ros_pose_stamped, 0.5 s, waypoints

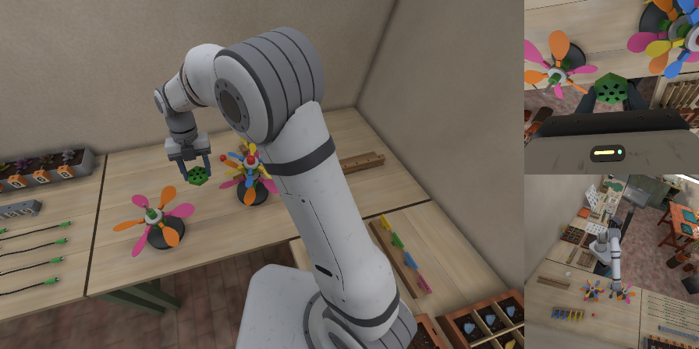R 357 433 257, -23 -12 -96, 43 -90 1, 55. Base. Head 11 53. Camera -4 165 801, 59 12 -80, 20 -98 0
pose: {position: {x: 0.3573, y: 0.4330, z: 0.2569}, orientation: {x: 0.967, y: 0.219, z: -0.129, w: 0.034}}
gripper: {position: 0.0547}
base: {forward: 0.0000, left: 0.0000, turn_left: 0.000}
head: {pan: 0.199, tilt: 0.930}

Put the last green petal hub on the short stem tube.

pose: {position: {x: 0.2890, y: 0.5906, z: 0.2417}, orientation: {x: 0.965, y: 0.225, z: -0.133, w: 0.033}}
gripper: {position: 0.0449}
base: {forward: 0.0002, left: 0.0000, turn_left: 0.000}
